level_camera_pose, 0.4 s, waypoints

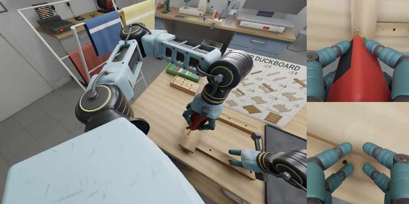R 347 505 105, 5 96 29, 99 0 -16, 14, tips 19 -15 131, 19 15 131, -19 15 131, -19 -15 131. L 159 365 200, -1 100 -1, 86 0 -51, 16, tips 20 16 129, 19 -17 129, -19 -16 129, -19 18 130. Base. Head 60 52. Camera 554, 0 78 62, 100 0 0
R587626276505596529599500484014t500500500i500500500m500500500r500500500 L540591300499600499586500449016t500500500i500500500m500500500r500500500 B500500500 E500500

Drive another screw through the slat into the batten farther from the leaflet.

R587628276504596529599500484014m500503501r500491503 L540594300499600499585501447002t497470482i500545466m500543467r500454465
